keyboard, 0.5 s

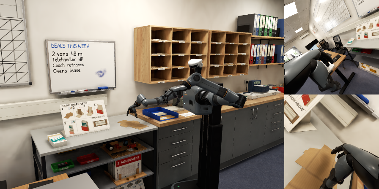R -102 639 2195, -1 100 1, -76 -2 65, 71, tips 17 -13 122, 29 105 124, 6 44 75, -13 40 67. L 194 327 1454, -28 96 2, 95 27 16, 63, tips 17 -6 123, 27 -85 125, 6 -86 125, -16 -86 121. Base. Camera 1614, 0 19 98, 100 0 0

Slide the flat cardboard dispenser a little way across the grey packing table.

R> f10 L> a53 f97 w28 i3 e7 j14 x22 thumb 0 -7 0 index 0 6 0 middle 0 7 0 ring 0 6 0
